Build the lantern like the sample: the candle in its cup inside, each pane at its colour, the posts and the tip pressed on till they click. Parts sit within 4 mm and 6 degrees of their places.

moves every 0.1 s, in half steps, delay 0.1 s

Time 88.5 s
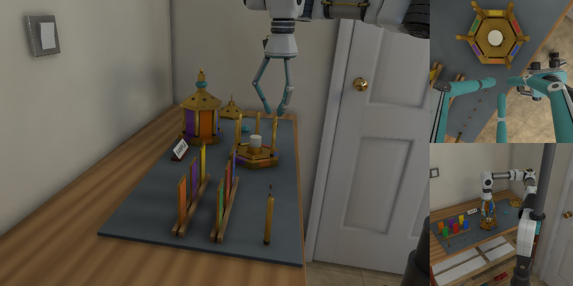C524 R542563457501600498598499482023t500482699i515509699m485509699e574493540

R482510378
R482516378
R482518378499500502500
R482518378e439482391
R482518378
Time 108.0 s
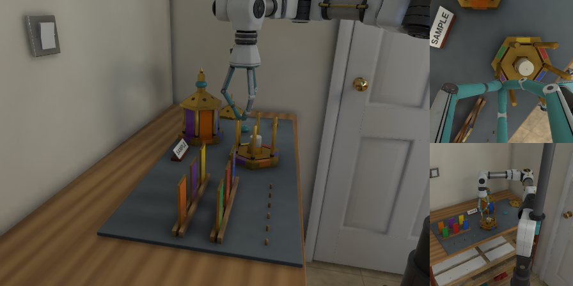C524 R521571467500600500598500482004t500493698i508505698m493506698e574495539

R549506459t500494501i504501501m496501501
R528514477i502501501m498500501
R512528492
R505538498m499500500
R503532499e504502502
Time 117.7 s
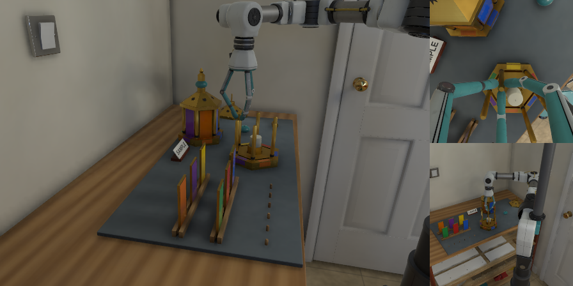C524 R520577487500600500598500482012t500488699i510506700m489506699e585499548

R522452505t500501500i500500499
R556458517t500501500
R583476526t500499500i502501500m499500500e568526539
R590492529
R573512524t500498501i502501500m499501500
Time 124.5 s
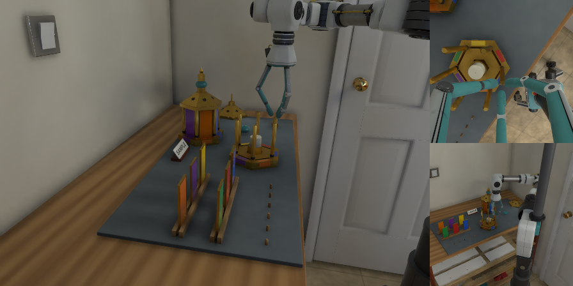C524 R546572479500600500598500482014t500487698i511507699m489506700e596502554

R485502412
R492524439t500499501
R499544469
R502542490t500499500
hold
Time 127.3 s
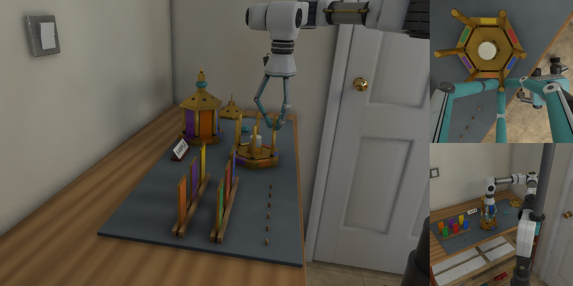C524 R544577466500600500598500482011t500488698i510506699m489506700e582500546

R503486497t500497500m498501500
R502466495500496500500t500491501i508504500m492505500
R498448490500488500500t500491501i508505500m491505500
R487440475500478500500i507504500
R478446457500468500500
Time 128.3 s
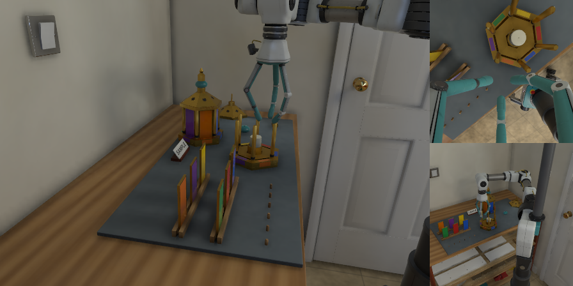C524 R535567452500600500599499514034t500477699i520512699m480511700e570497535

R442510399499454502500
R442510399499454502500
R442510399499454502500
R440510399499454502500
R440510399499456502500
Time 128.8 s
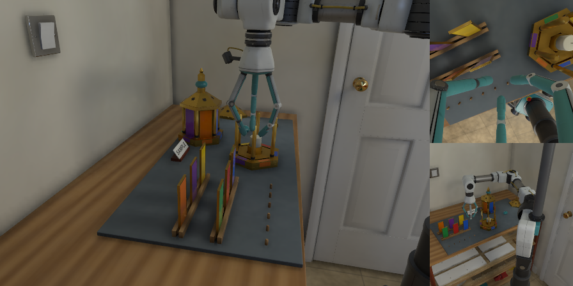C524 R522570432501600500590499544034t500477699i520512699m480511700e555497517

R442510399499456502500
R443512402499456502500
R447516408499458502500
R453524420499464502500e474472416
R470542445499476502500e485480441
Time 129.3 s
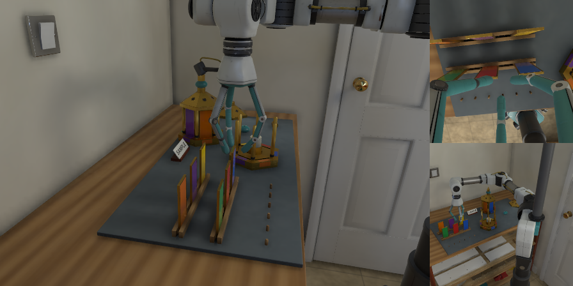C524 R510573413501600500572499569034t500477699i520512699m480511700e546498496

R484560471e491494465
R497576492
R500580500
R502570501
R503556499
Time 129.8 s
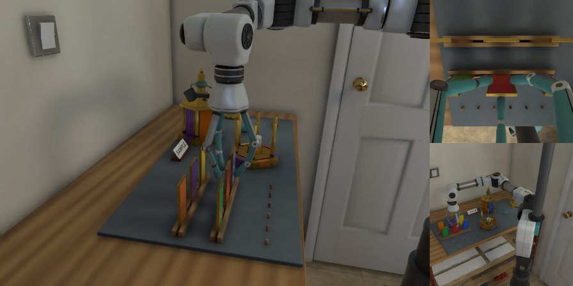C524 R507586408500600500566500575034t500477699i520512699m480511700e543498488

R504534500
hold
hold
R503498499
hold
hold
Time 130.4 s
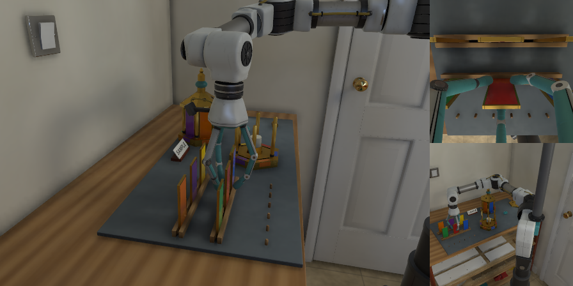C524 R507592408500600500566500575034t500477699i520512699m480511700e543502487

Rt500505500i496497500m505497500
R505496498
Rt500505500i496498500m505497500
Rt500505500i496498500m505497500
Rt500505500i496498500m505497500
Rt500505500i496498500m505497500
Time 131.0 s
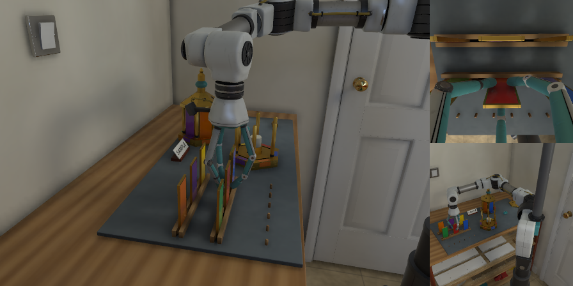C524 R507592407500600500566500575018t500485699i514508699m487507700e543502487

Rt500505500i496498500m505497500
Rt500505500i496498500m505497500
Rt500500501i496498500m501500499
Rt500499500i496497500m501500499
Ri495497500
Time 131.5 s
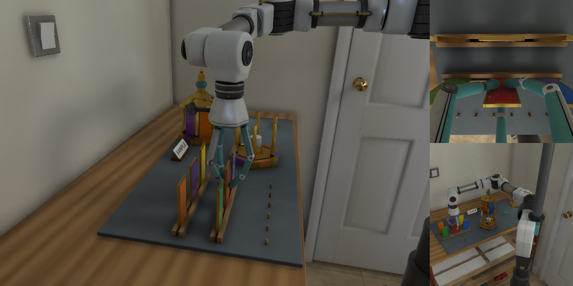C524 R507592407500600500566500575009t500489700i509505700m491505700e543502487

Ri495497500
Ri494498500
Rt500505498i494498497m506497497
Rt500508497i491496495m511494496
hold
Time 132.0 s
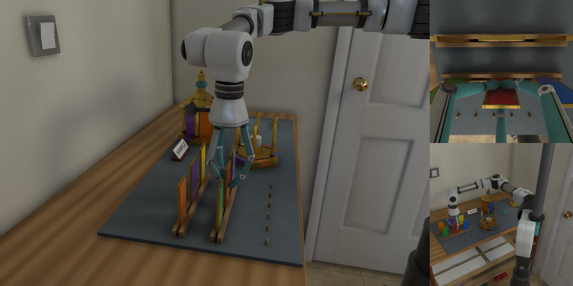C524 R507592407500600500566500575004t500491699i505502700m490505699e543502487

R503484499
R503458499
R503424499500506500500
R502390501500518500500
R507372510500534500500
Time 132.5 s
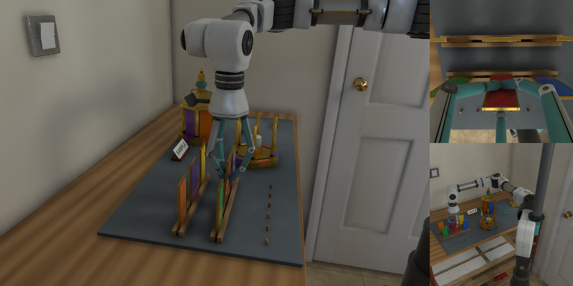C524 R507585407500600500567500574003t500492698i505501699m491505700e543500488

R513362524499550502500
R524374544499562502500e518446552
R531398562500570500500
R539426579498574499500
R546448597498576499500
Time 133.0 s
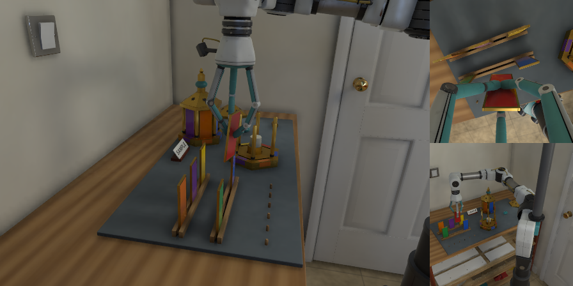C524 R510561415499600499590501544003t500492698i505501699m491505700e546489495

R552462613498576499500
R558468625498574499500
R561472628498572499500
R563474629499570497500i492498497
R563474629499570497500
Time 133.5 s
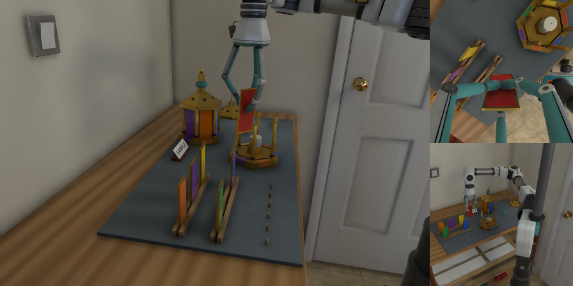C524 R520555438498600498600502493003t500492698i505501699m491505700e557489518

R562474631499572497500
R562474631499572497500
R562472631499572497500
R562474626499572497500
R560480621499574497500
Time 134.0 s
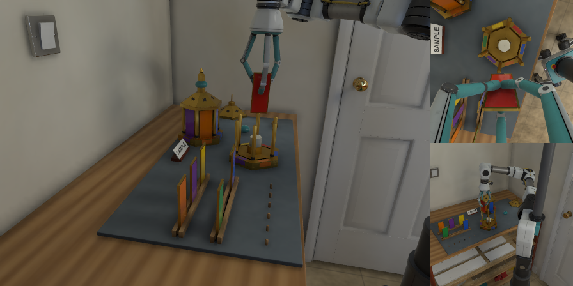C524 R532550465498600497584500446002t500492698i505501699m491505700e575494540

R553494612498574499500
R547512600499576497500e602546557
R540544582499570497500e595548547
R531582562499562497500e584544538
R522610538499544497500e572536530
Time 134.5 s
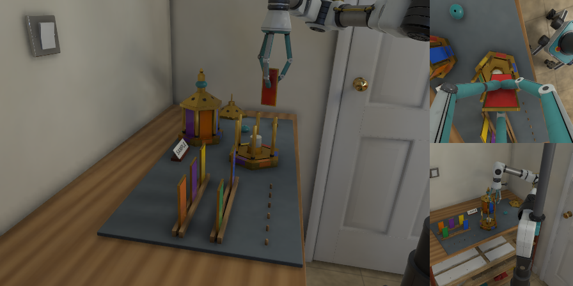C524 R542552486497600496547498412002t500492698i505501699m491505700e596502554

R514628522501526498500i492499498m510494496
R506624505
R498608495
R494590489i492497496m510495496
R491574485
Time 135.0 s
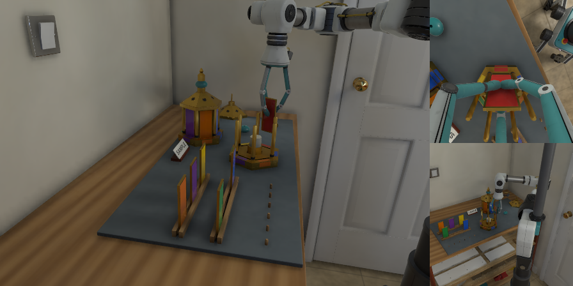C524 R543576489498600497533498405003t500492698i505501699m491505700e604506557

R492554488
R497530492499500502500
hold
hold
hold
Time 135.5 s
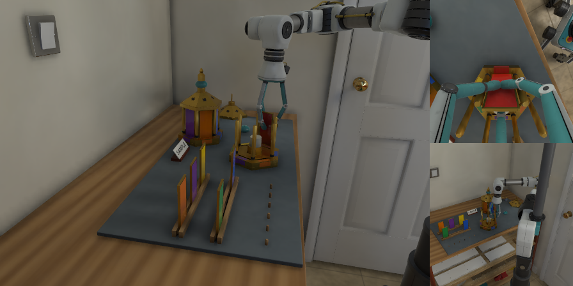C524 R542585488498600497533498405002t500492698i505501699m491505700e602505556

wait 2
R503498497498502505500
R503498497495502511500
R505498498495502511500
R505496498
hold
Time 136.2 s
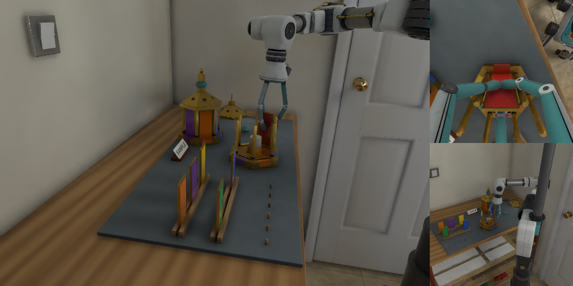C524 R541585487493600495532497405002t500492698i505501699m491505700e605506557

hold
hold
hold
R503498499e504510500
R502500501
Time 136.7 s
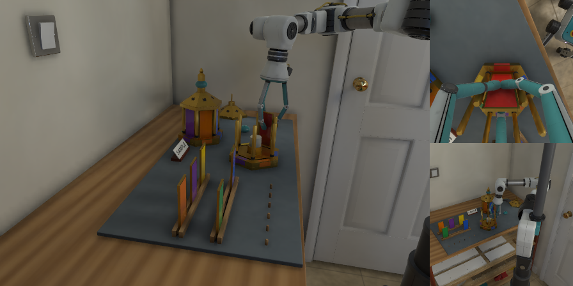C524 R541585487492600494532497405002t500492698i505501699m491505700e606506558

R502502501
R504506502
R503508499
R503512499
R503514499
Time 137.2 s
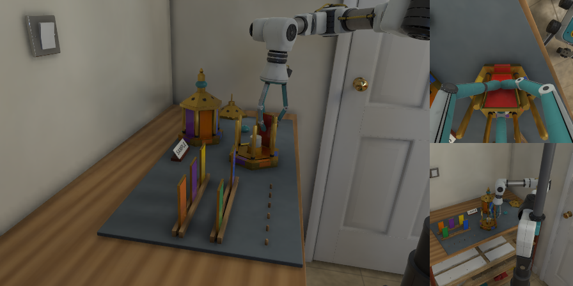C524 R541587488492600494532497405002t500492698i505501699m491505700e606507558

R503516499
R503514499
R503512497i493498498
hold
hold
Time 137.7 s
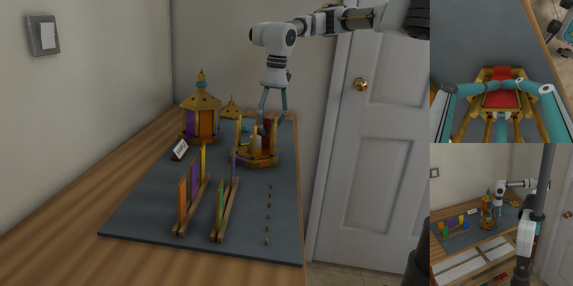C524 R541590488492600494532497405002t500493698i505501699m491505700e605507558

hold
Rt500503499i494498498m507496497
Rt500501499i498500499m502499499
Rt500499500i501500500m500501500
Rt500499500i501501500m499501500
Rt500498500i502501500m499501500
Rt500497500i502502500m498501500
Rt500494500i506504500m496502500
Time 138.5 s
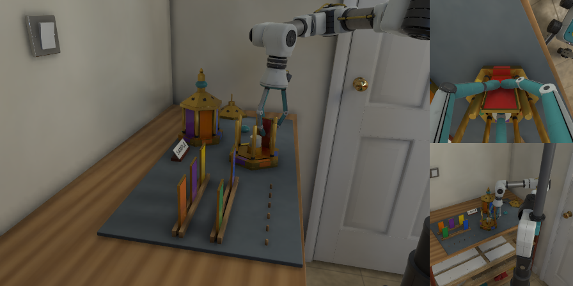C524 R541590488492600494532497405006t500491698i506502699m489506700e605507558

Rt500488501i512508501m492505500
Ri511508501m493505500
Rt500494501i507505500m495503500
hold
Ri501501500
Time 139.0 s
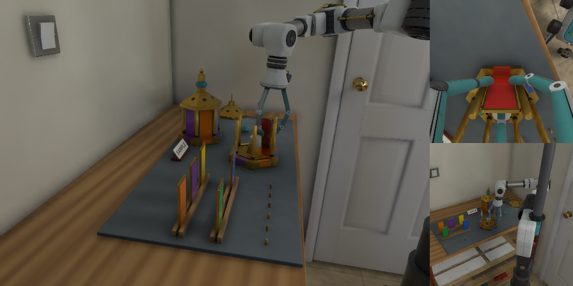C524 R541590488492600494532497405032t500478699i519511700m480511700e605507558

R503494499
R503470499
R503442499
R503404499
R501378494500496500500
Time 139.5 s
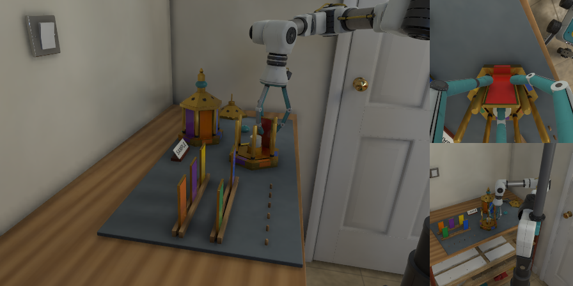C524 R541587488492600494532497405034t500477699i520512700m480511700e606507558

R495368478502478501500e475492491
R488376458504458500500e445484480
R480404438506440501500
R475438425508430501500
R470472410508428501500
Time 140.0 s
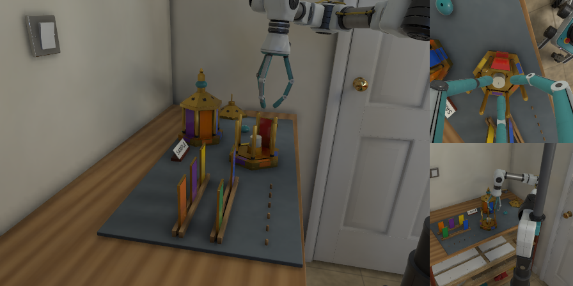C524 R539564483493600494548499412034t500477699i520512700m480511700e599504555

R466492399506430501500
R462506389506434501500
R460512385504436500500
R460514385504438500500e408464421
R461514386504440502500
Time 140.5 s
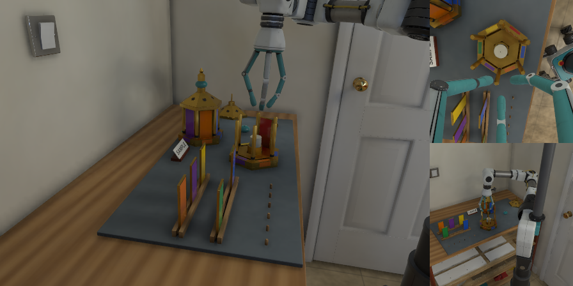C524 R532562463495600497583502445034t500477699i520512700m480511700e578497543

R461512386504440502500
R462514384504440502500
R460514383502440501500
R460514383502440501500
R460514385502440501500
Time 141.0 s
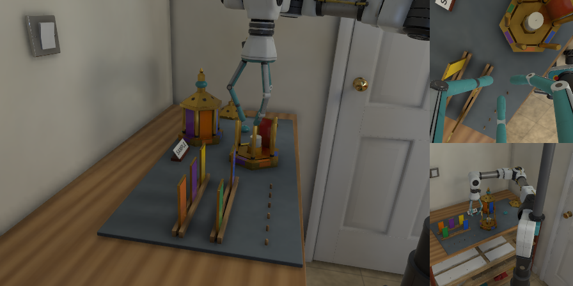C524 R523565440497600498599503484034t500477699i520512700m480511700e560491523

R461514386502440501500
R461514386503440499500
R461514386503440499500e454500387
R460514383502440501500e460498383
R460514383502440501500
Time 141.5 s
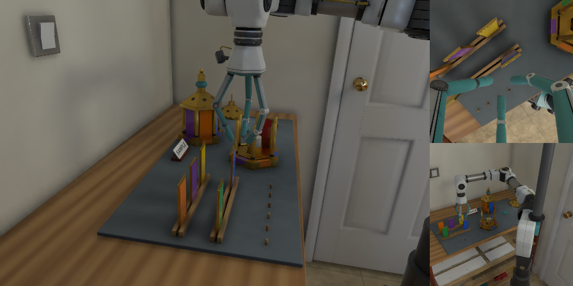C524 R514568417499600499596502526034t500477699i520512700m480511700e548490501

R461514386502440501500
R461514388500440500500
R462516391500442500500
R466524401500448500500
R477542428500464500500
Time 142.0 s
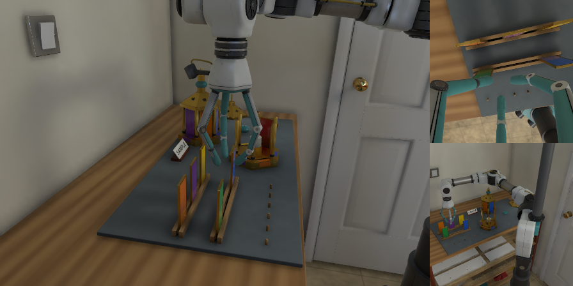C524 R506572395500600500577500563034t500477699i520512700m480511700e542491476

R489562460499480502500
R498578486499492502500
R501582498
R503574499
R504560500
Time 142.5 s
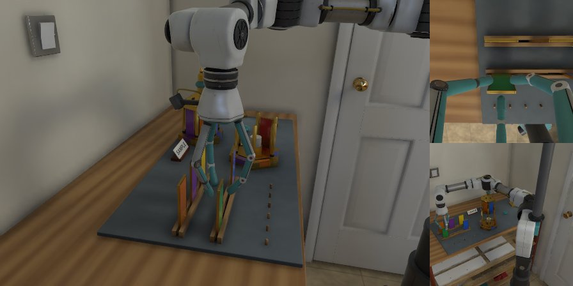C524 R502584386500600500566500575034t500477699i520512700m480511700e541498465

R504536500
hold
hold
hold
R503498499
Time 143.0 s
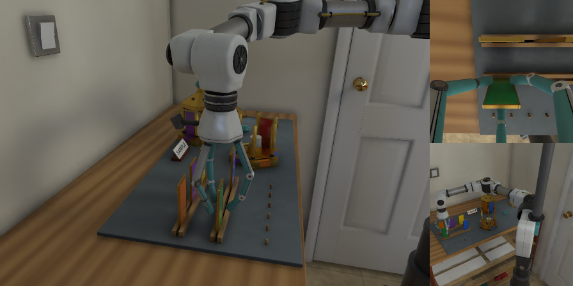C524 R502592386500600500566500575034t500477699i520512700m480511700e541502465

hold
Rt500505500i496497500m505497500
hold
R505498498t500505500i495497500m505497500
Rt500505500i495498500m505497500
Rt500505500i495498500m505497500
Rt500505500i495497500m505497500
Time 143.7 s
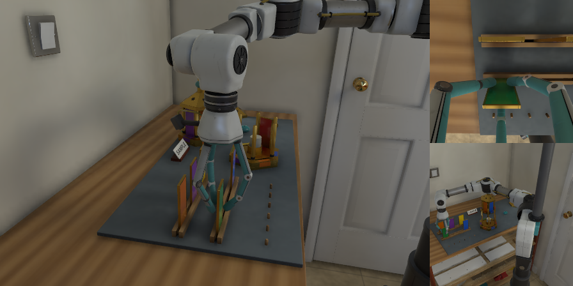C524 R502592385500600500566500575019t500484699i514508700m486508700e541502464

Rt500505500i496497500m505497500
Rt500505500i496497500m505497500
Rt500501500i495498500m501500500
Rt500499500i495498500m501500499
Ri494497500
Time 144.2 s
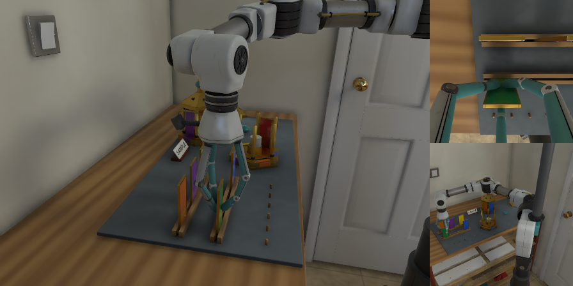C524 R503592385500600500566500575007t500490700i508504700m491505701e541502464

Rt500504499i496498498m507496498
Rt500509497i491496495m512493495
hold
R502482501m512493496
R502456501m511494496
